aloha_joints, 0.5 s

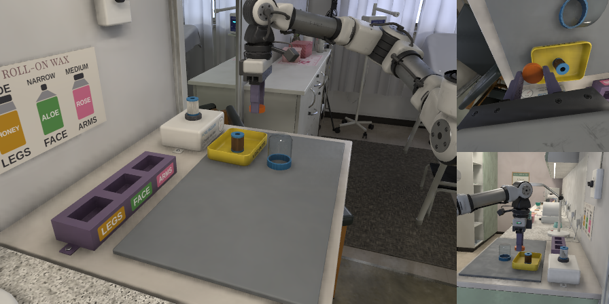R joints 54 105 -72 105 -69 103 -144, 693 9 112, -1 1 -100, -33 94 1, 40. Torso joints 540. Base. Camera 240 720 385, 55 -71 -43, -79 -61 0
[0.946, 1.836, -1.259, 1.828, -1.213, 1.794, -2.515, 0.36, 0.540, 0.000, 0.000, 0.000]

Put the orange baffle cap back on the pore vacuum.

[0.596, 1.901, -1.377, 1.288, -1.293, 1.841, -2.718, 0.27, 0.539, 0.000, 0.000, 0.000]
